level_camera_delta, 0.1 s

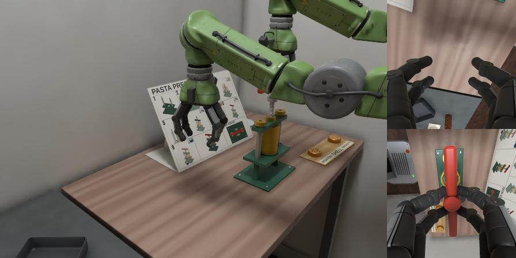R 229 225 872, -2 100 1, -74 -2 67, 9, tips 18 -12 145, 18 13 146, -18 14 146, -18 -12 146. L 13 322 720, 0 100 0, 88 0 -47, 60, tips 19 38 146, 18 -38 147, -18 -37 146, -18 37 146. Base. Camera 522, 0 39 92, 100 0 0

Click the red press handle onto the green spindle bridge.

R498505497500500501491t500531480i500454465m500454465r500545466 L500500500500500500501t500500500i500500500m500500500r500501500
